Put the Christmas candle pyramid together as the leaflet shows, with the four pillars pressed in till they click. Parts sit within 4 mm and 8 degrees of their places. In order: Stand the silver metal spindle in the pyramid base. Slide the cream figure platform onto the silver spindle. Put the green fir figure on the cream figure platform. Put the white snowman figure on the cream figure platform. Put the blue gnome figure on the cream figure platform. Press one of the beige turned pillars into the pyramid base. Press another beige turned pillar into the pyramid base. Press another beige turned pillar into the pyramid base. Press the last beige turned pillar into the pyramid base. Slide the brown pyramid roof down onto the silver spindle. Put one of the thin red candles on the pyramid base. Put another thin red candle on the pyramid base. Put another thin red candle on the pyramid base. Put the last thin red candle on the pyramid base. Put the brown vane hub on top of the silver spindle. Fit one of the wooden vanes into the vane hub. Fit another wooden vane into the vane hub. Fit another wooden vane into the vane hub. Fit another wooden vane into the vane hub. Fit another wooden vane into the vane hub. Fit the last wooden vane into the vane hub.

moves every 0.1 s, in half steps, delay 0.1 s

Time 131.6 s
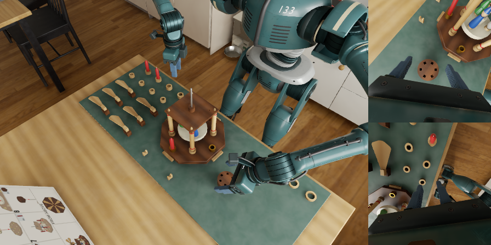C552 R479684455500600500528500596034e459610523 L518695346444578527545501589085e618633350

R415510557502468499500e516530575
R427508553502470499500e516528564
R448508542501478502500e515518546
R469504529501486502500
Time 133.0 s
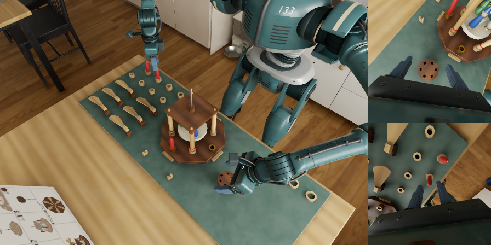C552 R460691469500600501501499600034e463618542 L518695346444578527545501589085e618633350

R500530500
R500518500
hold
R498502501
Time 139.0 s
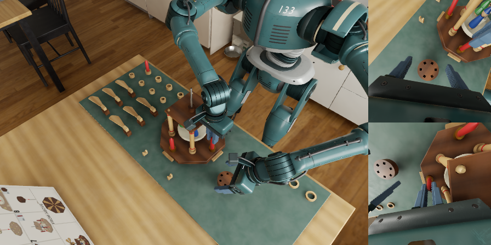C552 R512690376499600500431499572012e489620447 L518695346444578527545501589085e618633350

R500508500
R500506500
hold
hold
R500502500500500500512
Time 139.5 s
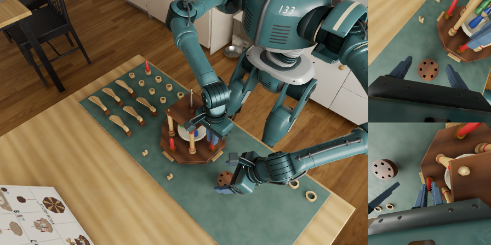C552 R512691376499600499431499572012e489620447 L518695346444578527545501589085e618633350

hold
hold
hold
hold
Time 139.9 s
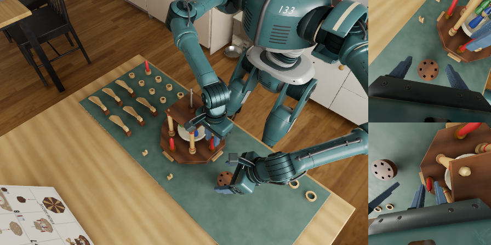C552 R512691376499600499431499572024e489620447 L518695346444578527545501589085e618633350

hold
R500490500
R500478500
R500464500
R503456501
R516462503
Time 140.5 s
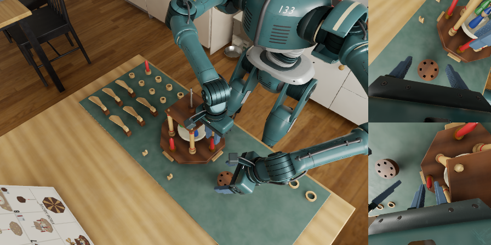C552 R512687376499600499431500572024e489618447 L518695346444578527545501589085e618633350

R537474509
R559482525e507472502
R569484545
R556486568502500499500
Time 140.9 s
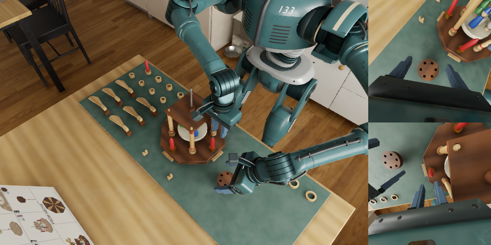C552 R519681379499600499431500572024e490613448 L517695346444578527545500589085e618633350

R535488588502498499510
R503494600
R478496608501500497500
R457500606e431480581
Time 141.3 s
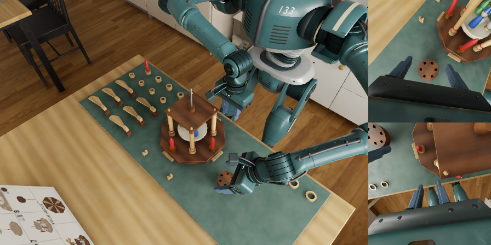C552 R526679398499600500430499572034e479606459 L518695346444578527545501589085e618633350

R445502602e436484588
R436504596e440490593
R431506592e445498597
R426506591e450502604
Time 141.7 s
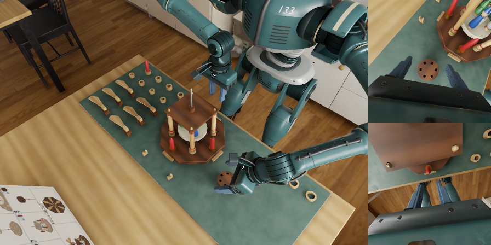C552 R517679417500600500431500572034e470603473 L518695346444578527545501589085e618633350

R423506588e456508611
R421506586e463512615
R418508583e473516618
R417508581e482520619
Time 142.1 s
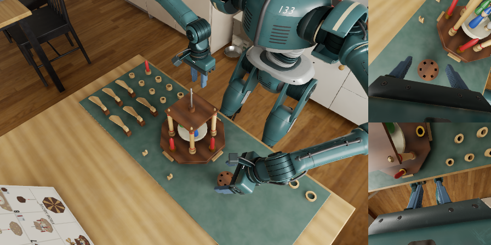C552 R499680437500600500430500572034e459606502 L518695346444578527545501589085e618633350

R416508579e492524618
R416508579e500528618
R416510578e509530613
R413510574e516532608
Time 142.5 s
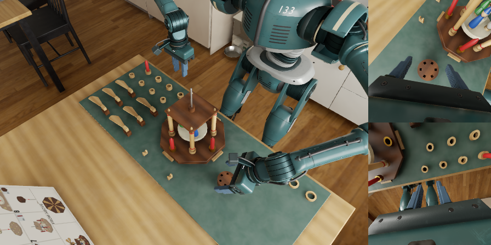C552 R484681452500600500430500572034e458610521 L518695346444578527545501589085e618633350

R412510572e522534596
R412512572e526534586
R413512570500500500500e528532575
R416512567
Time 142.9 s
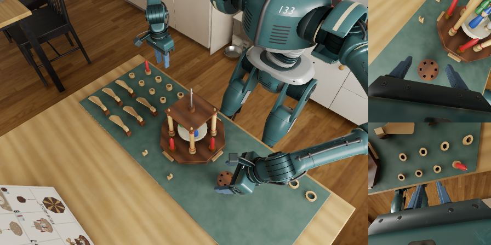C552 R466683467500600500430500572034e463617542 L518695346444578527545501589085e618633350

R421512561
R439510545
R461508527
R482504514
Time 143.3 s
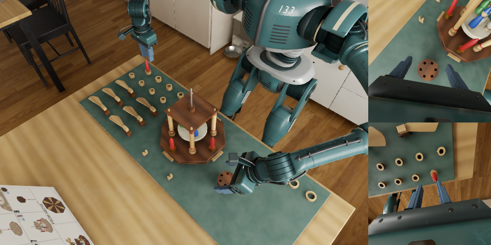C552 R450686480501600500430500572034e468622553 L518695346444578527545501589085e618632350

hold
hold
hold
R499512498
R499526498
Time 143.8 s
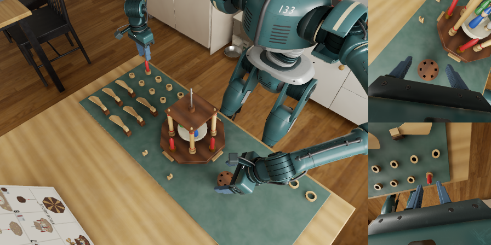C552 R448686481500600501430500572034e468623553 L518695346444578527545501589085e618632350

R500538500498500501500
R500540500
R500532500
R499518498
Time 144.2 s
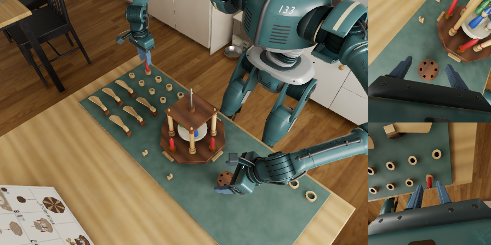C552 R448693481500600500430500572034e468624553 L518695346444578527545501589085e618632350

hold
R500502500
R500500500500500500466
hold
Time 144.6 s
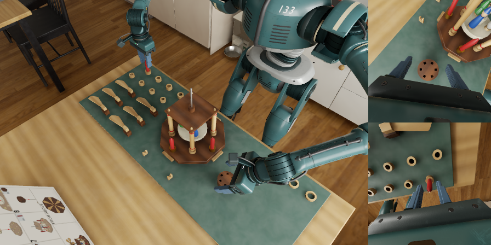C552 R448696481500600500430500572034e468625553 L518695346444578527545501589085e618632350

hold
hold
hold
hold
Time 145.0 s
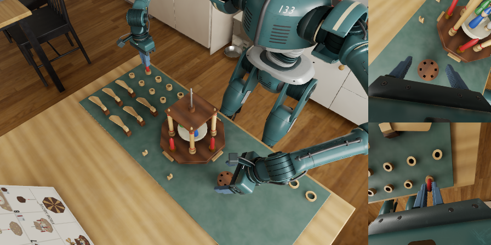C552 R448696481500600500430500572013e468625553 L518695346444578527545501589085e618632350

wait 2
R500492500
R500482500
R500466500
R502456499
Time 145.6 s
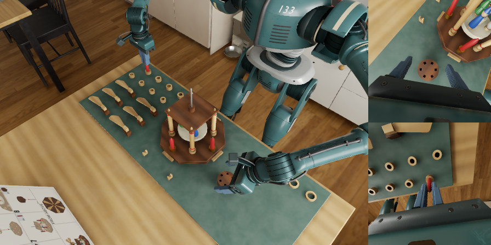C552 R448693481500600500430500572012e468624553 L518695346444578527545501589085e618632350

R507454489
R514460472
R525462446e478468457
R535464426e471456436
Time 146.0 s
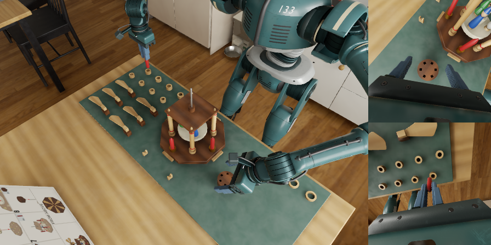C552 R450683476500600500430500572012e466621549 L517695346444579527545501589085e618632350

R539466414500498500500
R540474409
R540478407
R541482405
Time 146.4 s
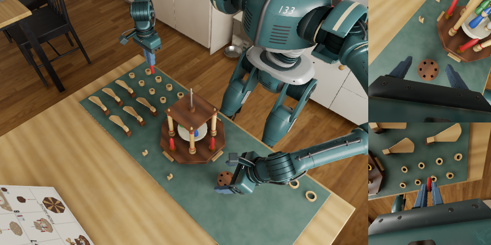C552 R459677457500600500430500571012e460612532 L518695346444579527545501589085e618633350

R541486405
R540490403e493472401
R542496402
R541500405
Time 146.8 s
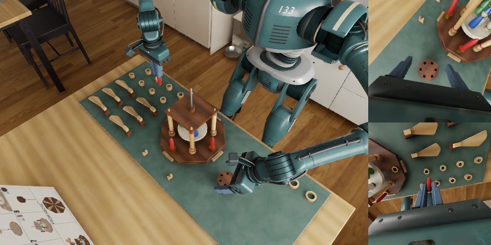C552 R467675437500600500430500571012e458607511 L517695346444579527545501589085e618632350

R541510405498502501500
R538516408
R536528417
R532534429e519510422
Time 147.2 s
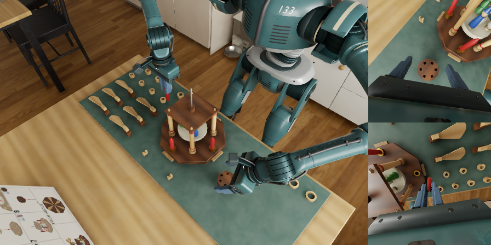C552 R475678418500600500431500572012e461608491 L518695346444579527545501589085e618633350

R522534451
R512526473
R505514490
R501504497501500502500
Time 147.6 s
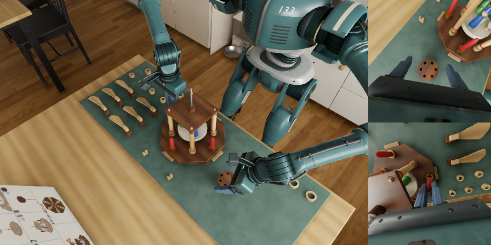C552 R479684411500600499430500572012e463610483 L517695346444579527545501589085e618633350

hold
hold
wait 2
R499504503
R499510504
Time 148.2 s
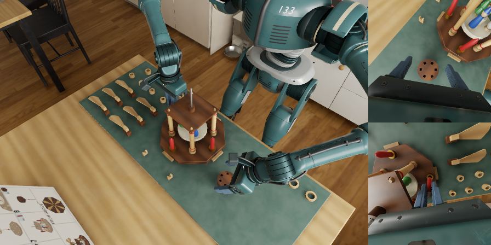C552 R479684411499600500430499572012e463610482 L518695346444578527545501589085e618633350

R501514504
R501512502
R500510500
R499510498
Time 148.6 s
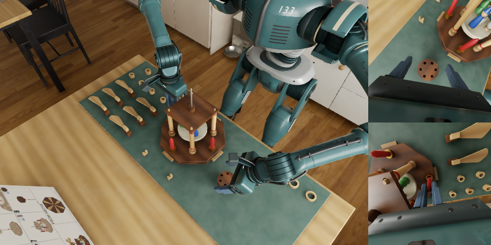C552 R479686411499600500430499572012e463611483 L518695346444578527545501589085e618633350

R499510498
R500510500
R500510500
R500510500
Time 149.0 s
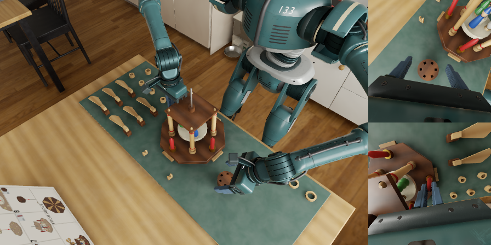C552 R479688411499600500430499572012e463612482 L518695346444578527545501589085e618633350

R500512500502500499500
R500512500
R501508502
hold
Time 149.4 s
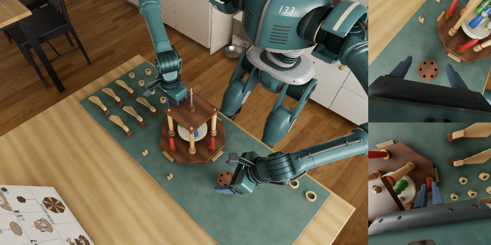C552 R479691411499600500430499572012e462613482 L518695346444578527545501589085e618633350

hold
R500500500500500500512
hold
R500500500
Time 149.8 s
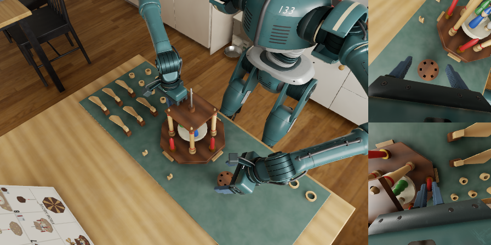C552 R479691411499600500430499572019e462613482 L518695346444578527545501589085e618633350

hold
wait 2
L502512499
L504524499497500499500
L504536499
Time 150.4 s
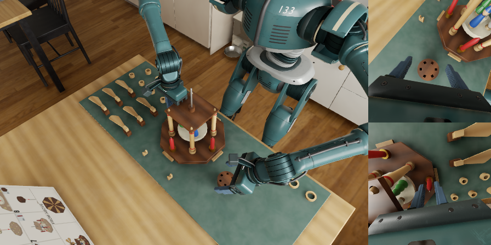C552 R479691411499600500430499572024e462613482 L518696346445579527545500589085e618633350

L502538499
L502530499
L499516498
L500506500
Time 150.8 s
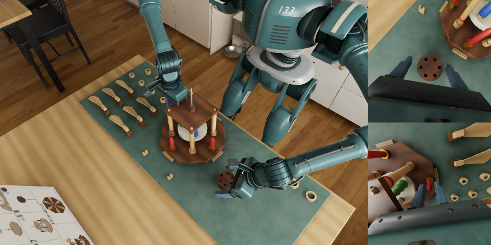C552 R479691411499600500430499572024e462613482 L518703345445579526545501589085e617636350

L500502500
L500500500
L500500500500500500460
L500500500500500500460
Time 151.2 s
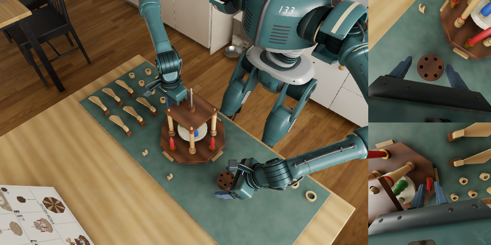C552 R479691411499600500430499572024e462613482 L518703345445579526545501589080e617636350

L500500500500500500460
L500500500500500500460
L500500500500500500460
L500500500500500500490
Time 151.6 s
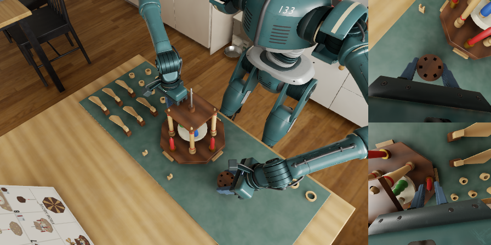C552 R479691411499600500430499572024e462613482 L518703345445579526545501589055e617636350

L500500500500500500490
L500500500500500500490
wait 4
R500490500 L500490500e502486499
R500480500 L500480500
R500464500 L500464500
R499454503 L499452503
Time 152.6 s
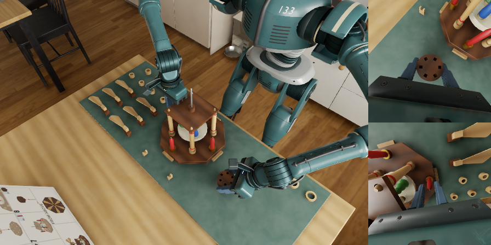C552 R479689411499600500430499572024e462612482 L518701345445579526545501589055e617634350

R494458513495496504500 L492432509
R490468528490494509500 L487420519
R493462544484490516500 L480408530e498456501
R503446554480486521500 L474400538
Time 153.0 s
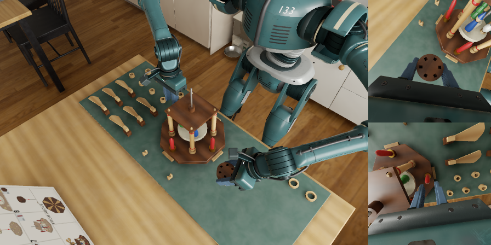C552 R477680415495600495428500570024e461606491 L516686348445579526544501590055e619627350

R521432546476484523500e500452578 L471400547
R541424529474484523540 L472404549
R556422509471484522500 L470404552
R562424497473484519500 L470406552
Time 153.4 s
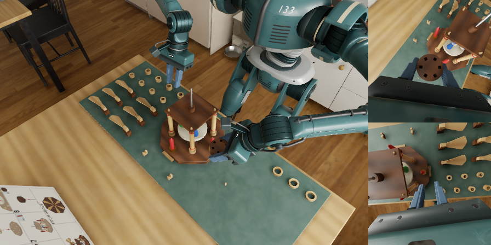C552 R482667423482596478422499562030e462599502 L511668356445579526544502590055e616620350

R565426487473484519500 L468408557
R570428482471482520500 L466410559e466448511
R570430475470482518500 L468416565
R564436475471484516500e529458484 L468420569
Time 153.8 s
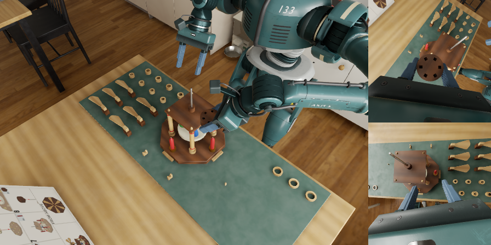C552 R497650420472584453414499551064e467589503 L504646370444579526544501590055e608608352

R550452480478488511500 L464432577500502500500
R534468487485492507500 L462448579
R515486493 L466480576
L471504568
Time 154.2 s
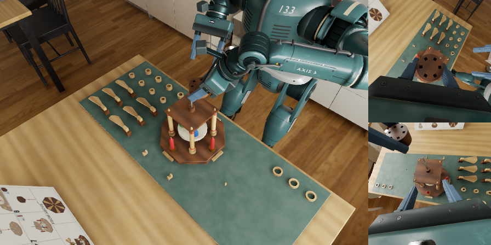C552 R507641417470574440410499544064e470583501 L497634386445579526545502589055e598601356

R500500500 L480520548e472488511
L488524529
L494516514
hold
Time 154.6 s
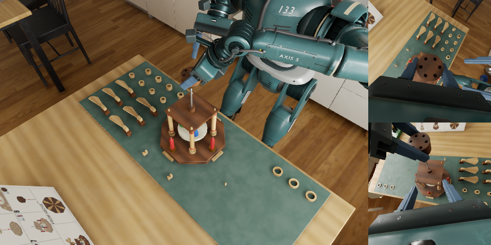C552 R507641417470574440410500544064e470584501 L493637394445579526545502589055e595599357

L499500498
hold
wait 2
L501502497
L501504496499498503500
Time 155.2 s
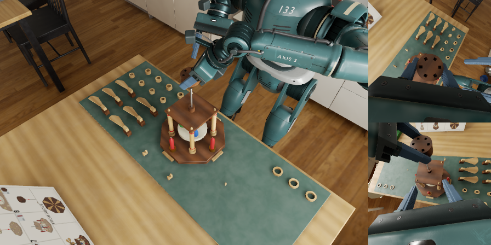C552 R507641417470574440410500544064e470584501 L493638395445579527545502589055e594600357

L501508496
L501510497
L502512499
L500510500
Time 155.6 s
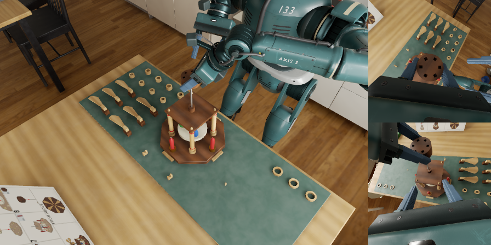C552 R507641417470574440410500544064e470584501 L493640394443578526544503590055e595600357

L500508500
L500510500
L500510500
L500510500
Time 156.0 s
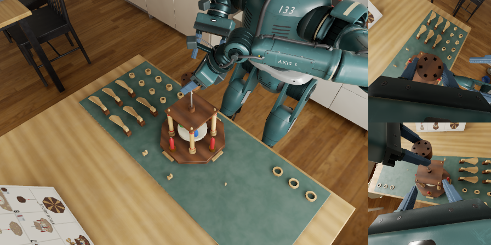C552 R507641417470574440410500544064e470584501 L493642394444578526544503590055e595601356

L500510500
L500512500
L500512500
L500510500
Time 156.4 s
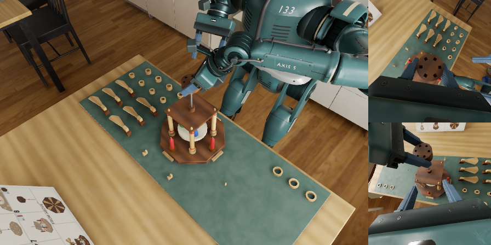C552 R507641417470574440410500544064e470584501 L493644394443578526544502590055e595602356

L500506500
L500504500
hold
hold
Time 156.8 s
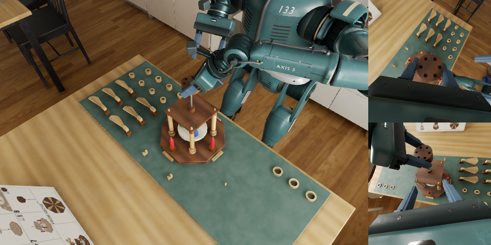C552 R507641417470574440410500544064e470584501 L493645394443578526544503590055e595603356

hold
L500500500500500500520
hold
hold
hold
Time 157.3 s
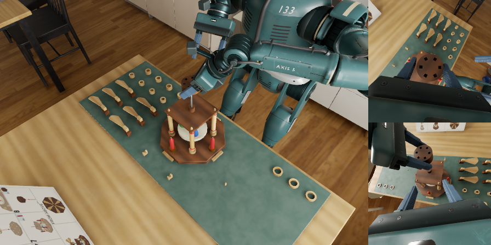C552 R507641417470574440410500544064e470584501 L493645394443578526544503590074e595603356

hold
hold
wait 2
R490508501502508499462 L508490498
R480518504505520496500 L515480493
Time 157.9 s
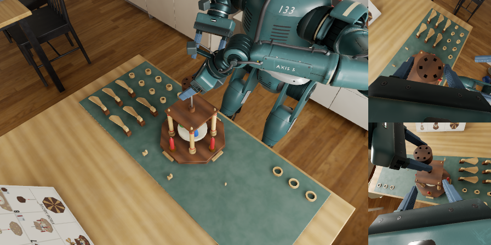C552 R506641417469575441411500546059e470584501 L493645394444578526544502590075e595603356

R463536508512536492500 L525464488
R451550512515550489500 L536454482
R442558515518558486500 L551450475e556488497
R442560515517560482500 L565458468e568492497
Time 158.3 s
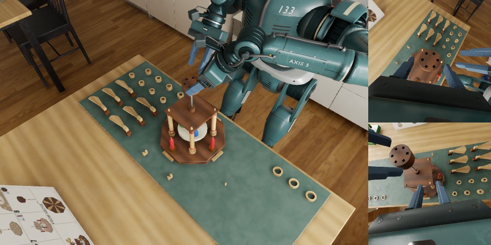C552 R498649418460581457427500568028e470585497 L499637391443578526544503590075e600602355

R442560515515562481500 L579468460
R444560514512562479500e491526478 L588478453
R445560511510562478500 L593484449503500501500
R444558510508562479500 L595488448504502507515
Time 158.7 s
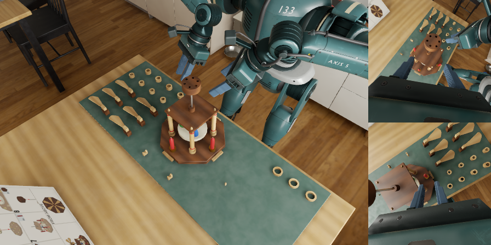C552 R484663422461591487469500595026e468591491 L518630381443578526544502590075e622605354

R446558509503562478500 L591488450508504512500
R447558506501562477500 L589488450512504517500
R449558506499562477500 L582490455512504519500
R449558504497562478500 L573492460512504519500
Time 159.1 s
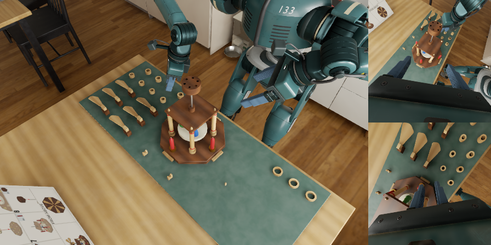C552 R473675423475597504513500599026e463601490 L537628371435568533546501589090e643616357

R448560502493562477500 L555494470509504514500
R448560500491560478500e482542516 L536496480507502508500
R449558498488558481500e485538518 L518496490
R452550494486556483500
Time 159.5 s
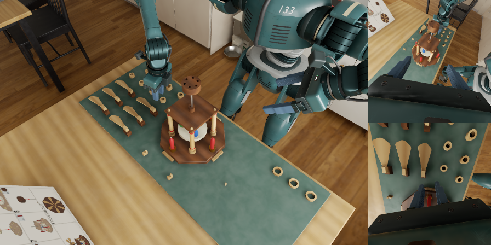C552 R463688423492600505554500584026e460610492 L546627366431562537548500588090e652621361

R463540495489544487500 L499500498500500500500
R476526497493528492500
R489512497
R497502499498504501500
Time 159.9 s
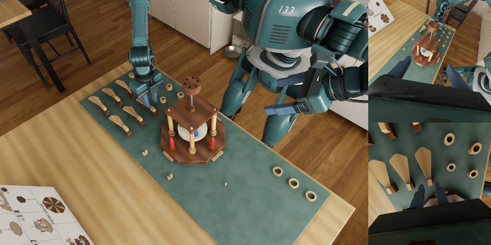C552 R457694423500600500572500569026e458615495 L546627366431562537548500588090e652621361

hold
R500500500
hold
hold
R503510501499500498500
